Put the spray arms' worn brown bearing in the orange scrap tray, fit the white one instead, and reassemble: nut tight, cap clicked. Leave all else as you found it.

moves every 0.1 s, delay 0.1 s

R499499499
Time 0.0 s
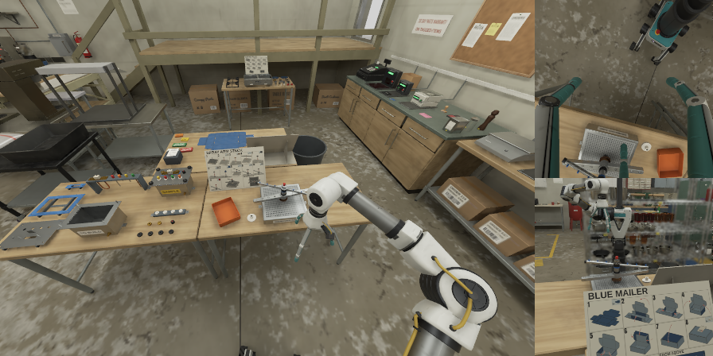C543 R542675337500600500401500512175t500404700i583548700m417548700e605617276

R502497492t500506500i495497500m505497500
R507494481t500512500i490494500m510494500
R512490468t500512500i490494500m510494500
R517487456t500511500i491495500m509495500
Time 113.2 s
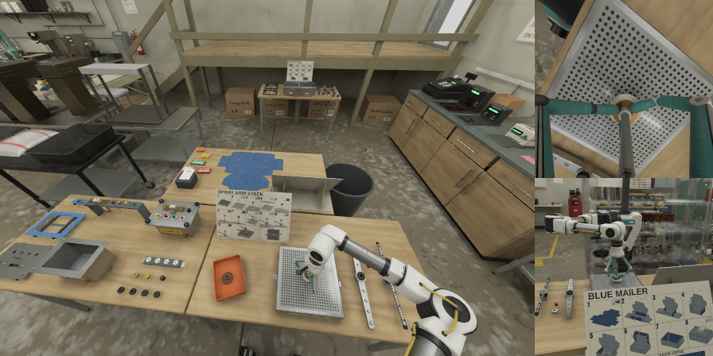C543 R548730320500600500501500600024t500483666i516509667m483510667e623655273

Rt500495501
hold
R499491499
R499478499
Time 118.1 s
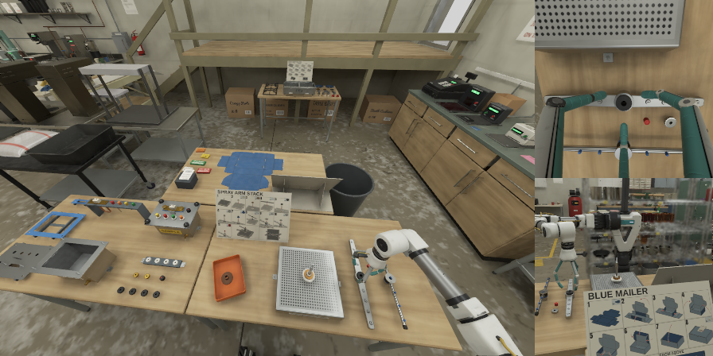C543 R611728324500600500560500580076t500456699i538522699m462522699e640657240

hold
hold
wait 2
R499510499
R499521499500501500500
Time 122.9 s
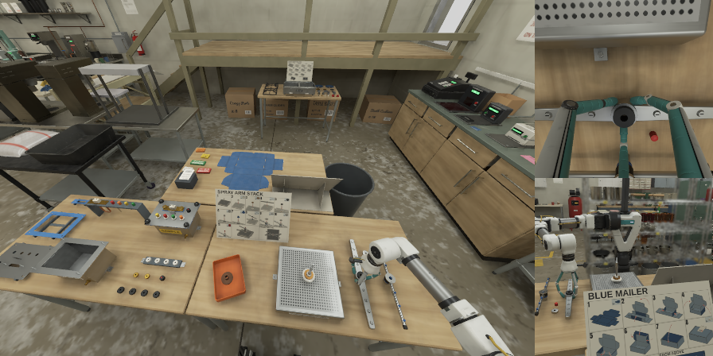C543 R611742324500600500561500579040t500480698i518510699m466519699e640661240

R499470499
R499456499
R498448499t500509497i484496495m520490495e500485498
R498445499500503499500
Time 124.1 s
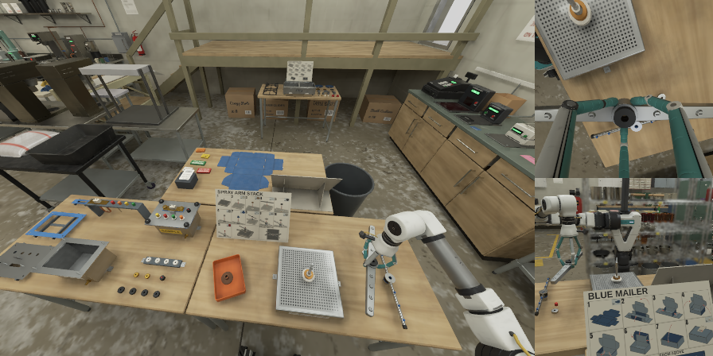C543 R604694325500600500587500550040t500481698i517511699m466520699e636646247

R433466498500541499500e484480528
R427479498500540500500e483484529
R425488498500537500500e481484530
R423494498500534500500e478486533
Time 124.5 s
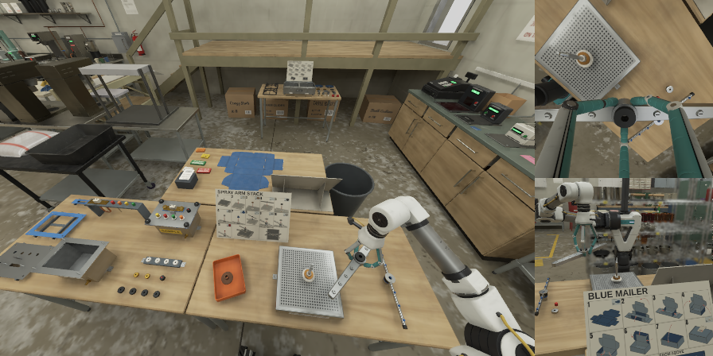C543 R584684324500600500600500508040t500481698i517511699m466520699e630639257

R423496498500532500500t499507498m521490495e476487534
R425497498500532500500e474487534
R430499498500531500500e473487532
R445507498500526501500e480494524
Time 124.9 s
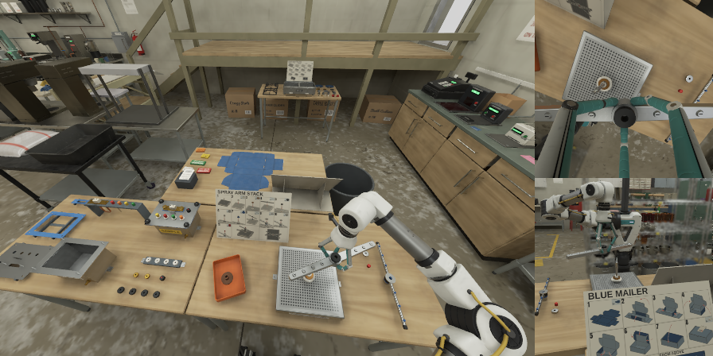C543 R560683324501600500596499473040t500481698i517511699m466520699e621634268

R461515498500519501500e488501516
R479515498e496504507
hold
hold
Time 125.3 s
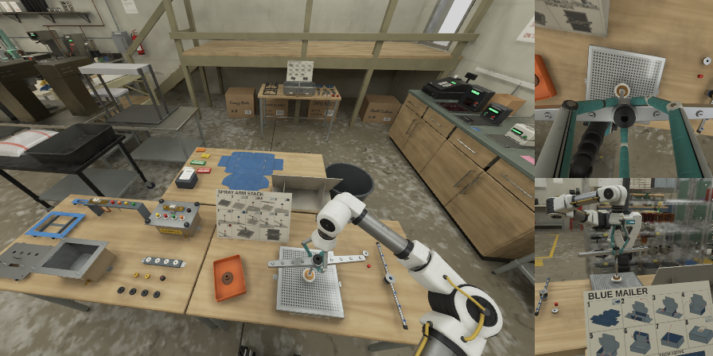C543 R549688323500600500589500454040t500481698i517511699m466520699e618634272

hold
Rt499506499i484498496m522491495
hold
hold
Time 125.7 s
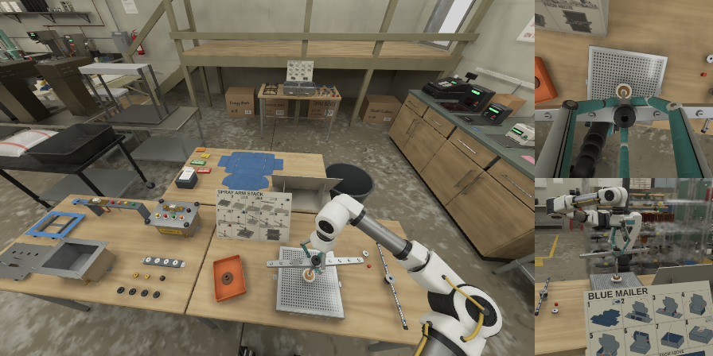C543 R548688323500600500588500453040t500481699i518511699m467521699e618633272

hold
Rt499506498i483497495
Rt499506498
Rt499506498
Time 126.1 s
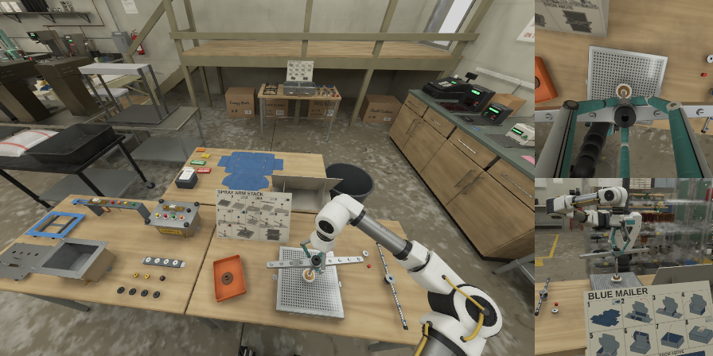C543 R548688323500600500588500453040t500481699i518511699m467522699e618633272

Rt499506498
hold
R498497498
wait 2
R497503499
R497509500
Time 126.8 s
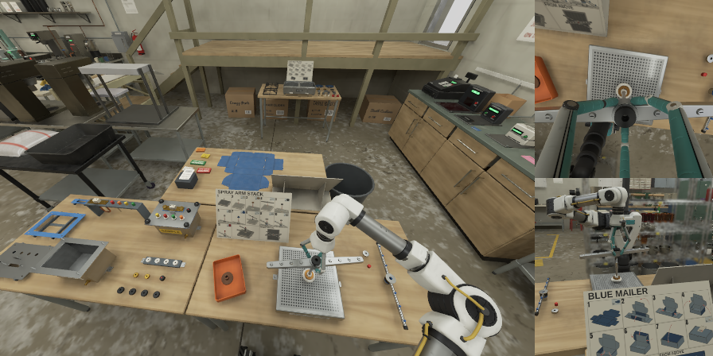C543 R548688323500600500588500453040t500481698i518511699m467522699e618634272

R497514500
R498516500
R498518499
R498520499t499506499m521489495
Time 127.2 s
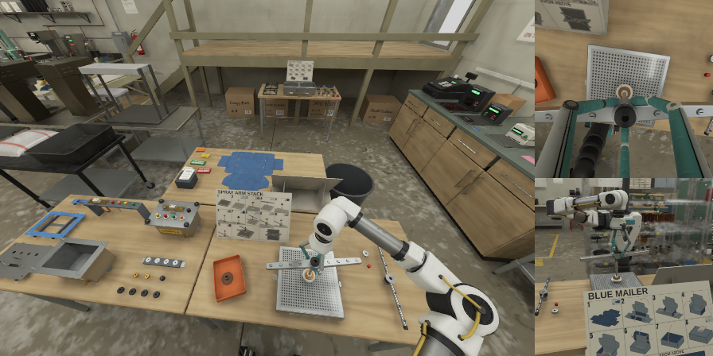C543 R547693323500600500588500453040t500481698i518511699m467522699e619636273

R498523499
R499526499
R499527499
R499528498
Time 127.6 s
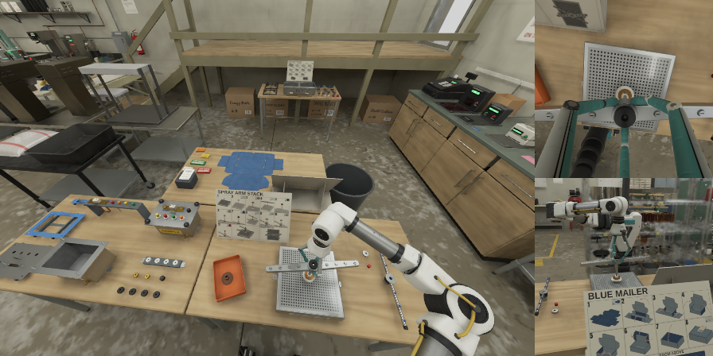C543 R547701323500600500588500453040t500481699i518511699m467521699e620640273

R499528499
R499528499e503513500
R499526499e502510500
R498522499
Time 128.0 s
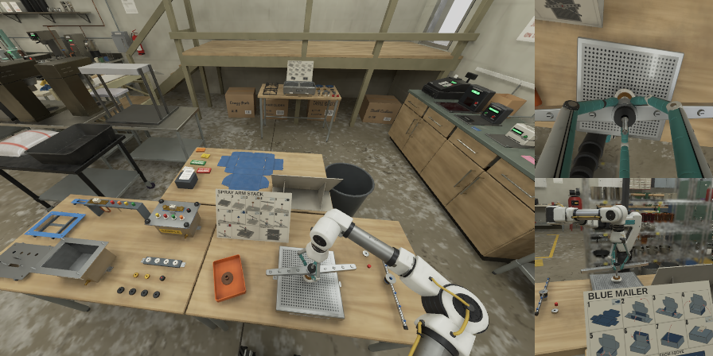C543 R547712324500600500588500453040t500481699i518511699m467521699e620644273

R498517498
R499513499
R499510499
R499508499
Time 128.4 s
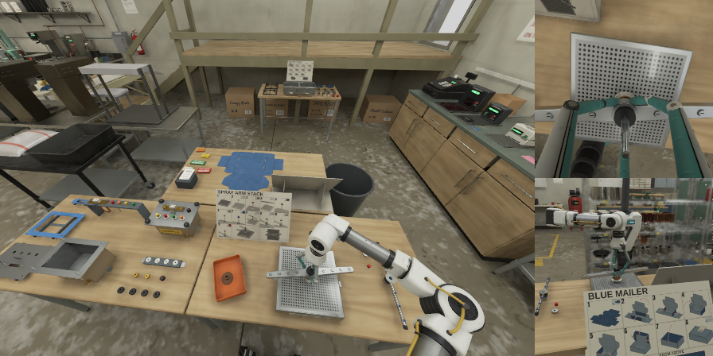C543 R547718324500600500588500453040t500481699i518511699m467521699e621646274

R499505499
hold
hold
hold
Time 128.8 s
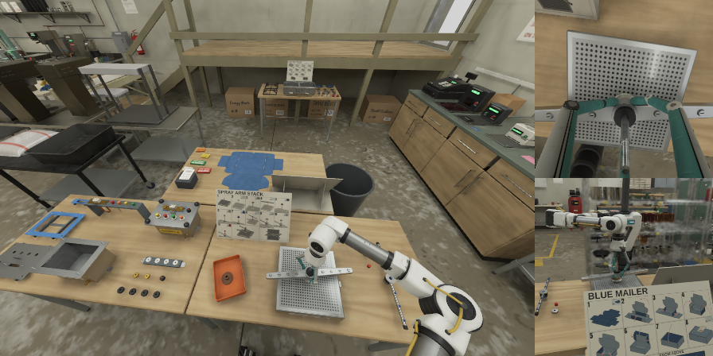C543 R547720324500600500588500453040t500481699i518511699m467521699e621647274

hold
R499499499t500503499i492499498m510494498
Rt500501500i500500501m500500501
Rt500499500i501501500m499501500
Rt500498500i501501500m499501500
Rt500497499i502501499m499501499
Rt500497500i502502500m498501500
Rt500487501i511507500m493503500
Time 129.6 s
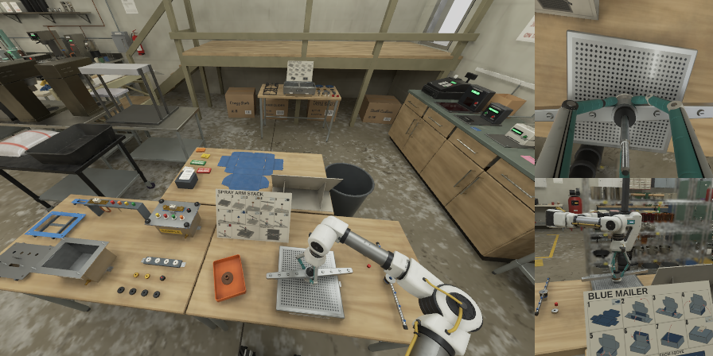C543 R547721324500600500588500453046t500478699i520512699m464523700e621647274

Rt500486501i511507500m493503500
Rt500489500m496501500
Ri503501500m500499500
R498491499i501500500m502498500
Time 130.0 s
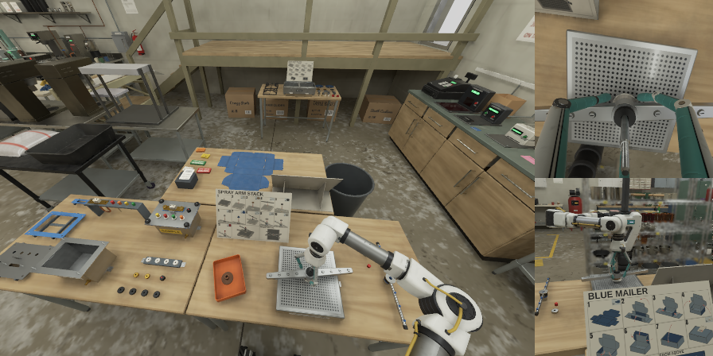C543 R548721324500600500588500453069t500463700i531519699m458525700e621647274

R498478499m503498500
R498464499m504497500
R499456499m504497500
R499452499m504497500
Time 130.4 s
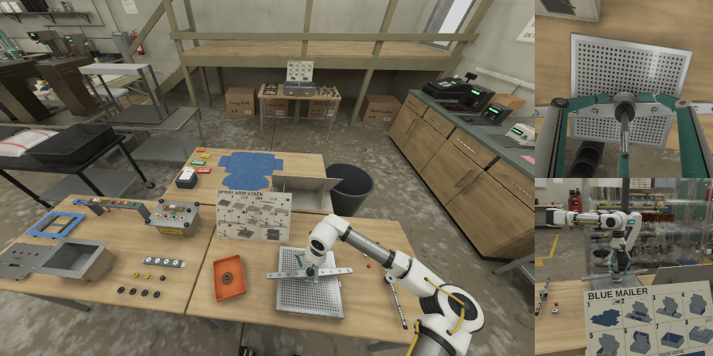C543 R547712324500600500588500453066t500463699i532519699m462522700e620644274

R499450499m504498500e496479498
R499449499m504498500e496478498
R499449498e494477497
R510455498500503500500
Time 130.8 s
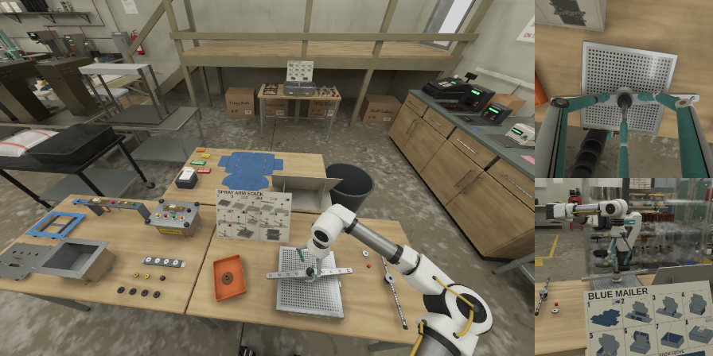C543 R548696324500600500588500453062t500463699i532519699m467519700e619637273

R529465498500506500500
R549478497500509500500
R564488496500510500500
R571494496500510499500
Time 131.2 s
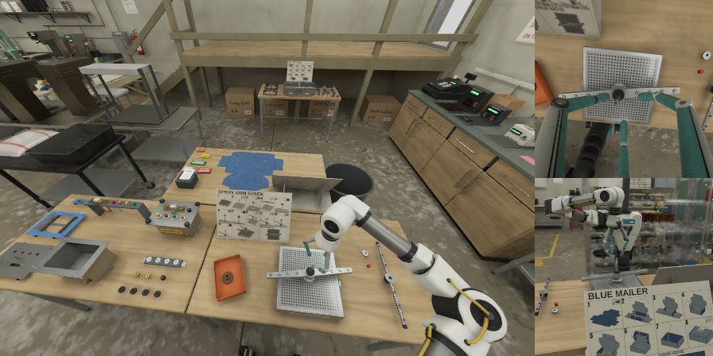C543 R558688324499600500585501448062t500463699i532519699m467519700e625636266

R573497495499510499500
R573498496500510499500e525511459
R574499495500511499500
R574499495500511499500
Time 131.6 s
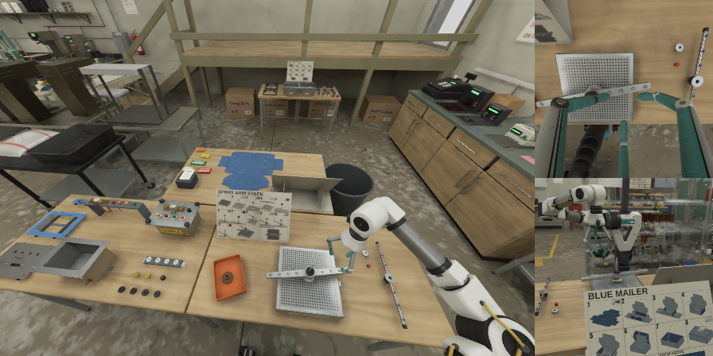C543 R581687323499600500579500438062t500463699i532519699m467519700e633640253

R574499495500511499500
R574499496500511499500
R574499496500511499500
R573501495500513499500e509508477
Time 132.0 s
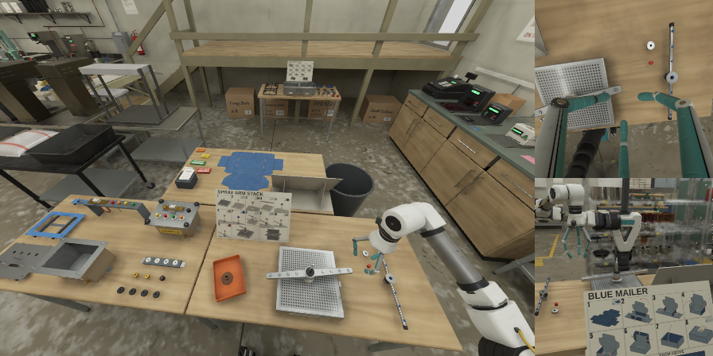C543 R608687322499600500569500428062t500463699i532519699m467519700e637643243

R573505495500516499500e508508479
R570514495500517499500e507509481
R566526496500515499500e506511484
R557540496500512499500
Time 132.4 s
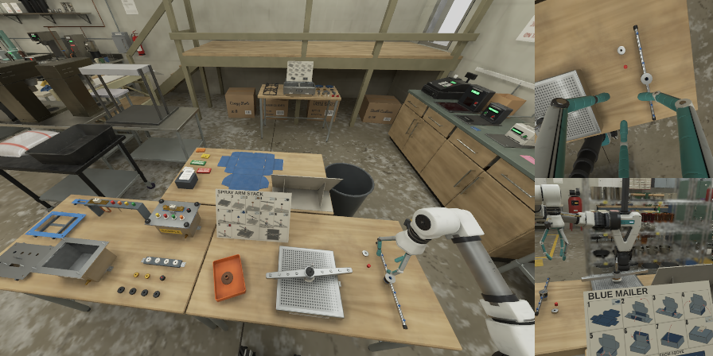C543 R629690321499600500558500418062t500463699i532519699m467519700e640646237

R546552497500511499500
R532561497500510499500
R520567498501509499500
R510565498501508499500
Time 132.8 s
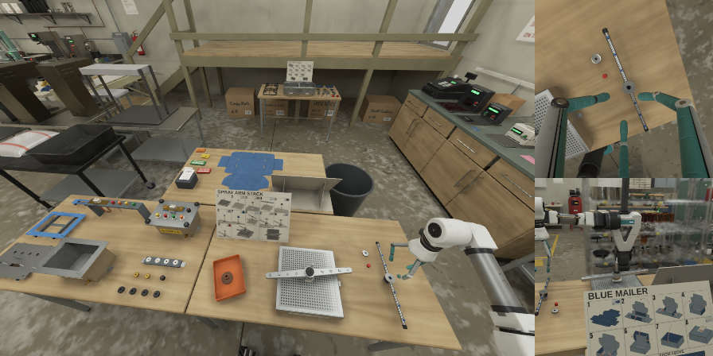C543 R643707321499600499547499412062t500463699i532519699m467519700e641652233

R504556498501507499500
R500540498
R499522499501503500500
R499509499
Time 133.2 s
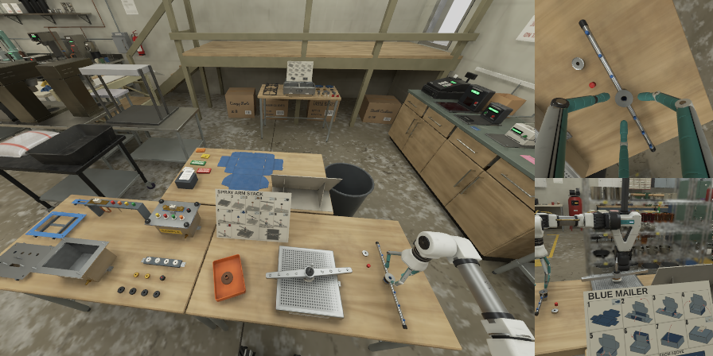C543 R645725320500600500540500409062t500463699i532519699m467519700e642656231

hold
hold
hold
hold
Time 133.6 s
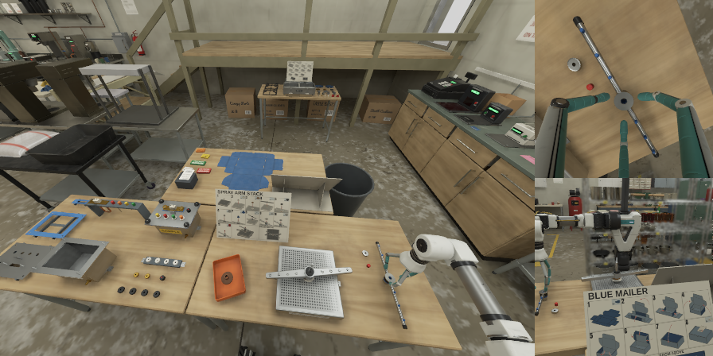C543 R645726321500600500540500408062t500463699i532519699m467519700e642657231

hold
R498508499500501500500t500503499i496498499m504498499
R498518499500502500500t500508499i491494498m510494498
R499526498500503500500t500500501i500500501m501500500
R499529498t500497501i504502501m497502501
R499527499
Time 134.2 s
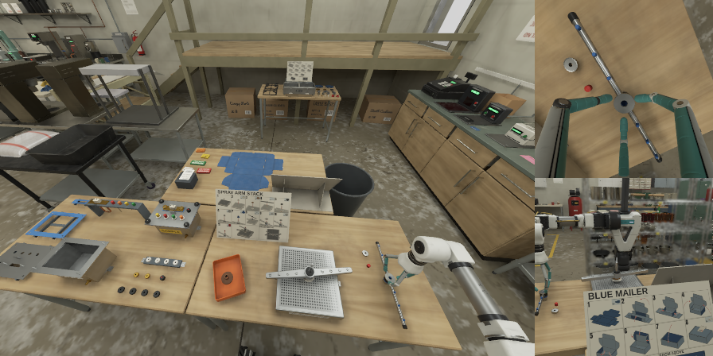C543 R645732320500600500538500407053t500466699i528516699m472516699e642658231

R499524499
R499520499
R499516499
hold
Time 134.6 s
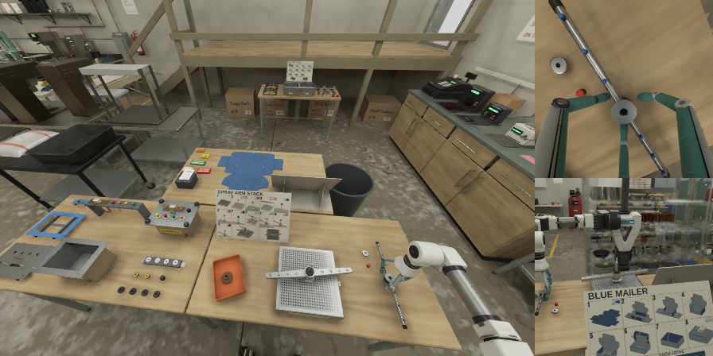C543 R645740320500600500537500407060t500464700i532518699m469518700e642660231

R498504499
hold
hold
R499499499
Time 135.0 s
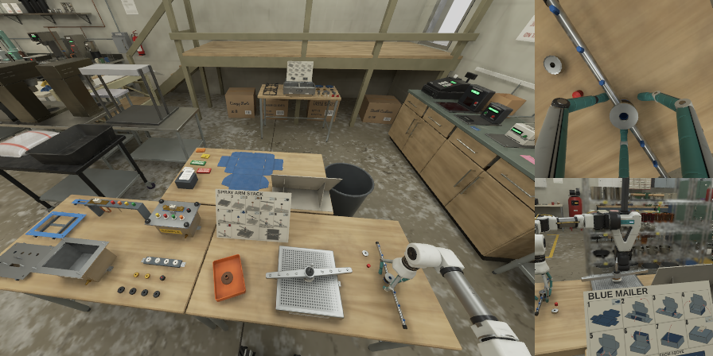C543 R645743320500600500537500407060t500464700i532518699m469518700e642660231

hold
Rt500503500i498499500m503498500
Rt500505500i496498500m504497500
Rt500505500m505497500
Rt500505500i496498500m505497500
Rt500505500i496497500m505497500
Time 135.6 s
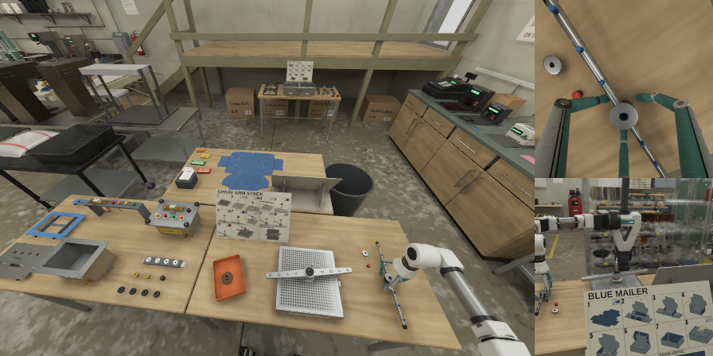C543 R645743320500600500537500407049t500470700i528516699m474515700e642660231

Rt500505500i496497500m505497500
Rt500505500i496498500m505497500
Rt500505500i496498500m505497500
Rt500505500i496498500m505497500
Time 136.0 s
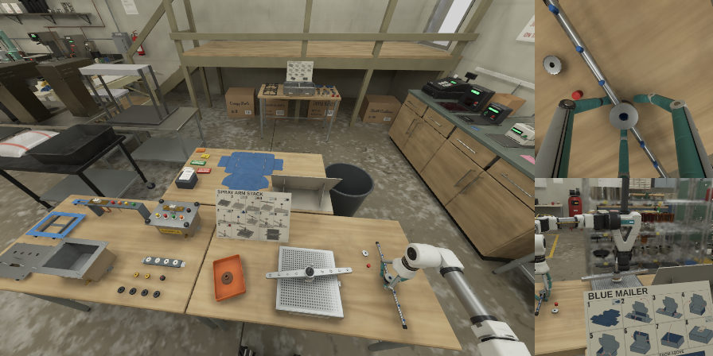C543 R645743320500600500537500407037t500476700i523513699m480511700e642660231

Rt500505500i496498500m505497500
Rt500505500i496498500m505497500
Rt500505500i496498500m501500500
Rt500500499i496498500
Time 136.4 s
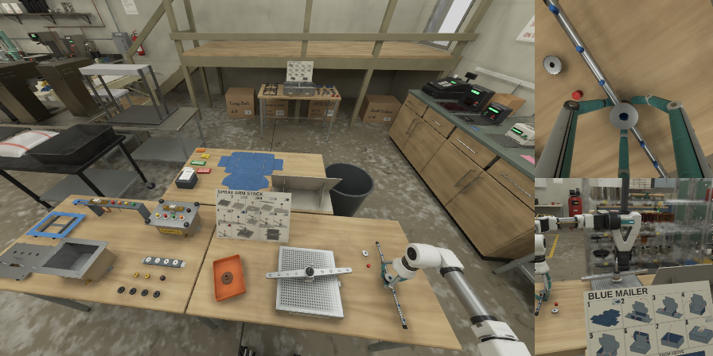C543 R645743320500600500537500407026t500481700i518511699m484509700e642660231

Rt500500499i496497500
Rt500506499i496497499m507495498
Rt500511497i491495496m513492495
Rt500512497i489494496m514491495
Ri489494496
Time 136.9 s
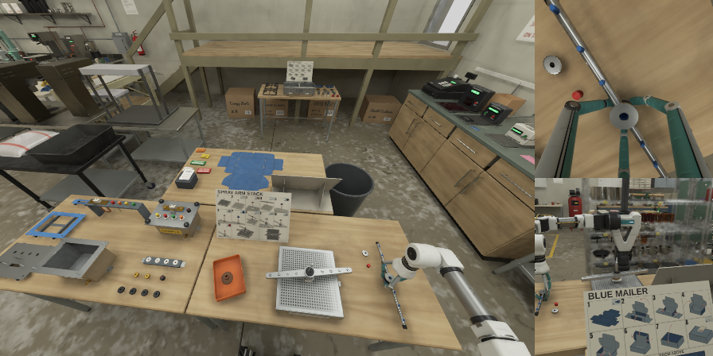C543 R645743320500600500537500407023t500483699i516509699m485509700e642660231

Ri489493496
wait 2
R499484499e500494502
R499471499
R499457500t500511496i487492495m514490494
R498450499t500513496i486491495m516489494
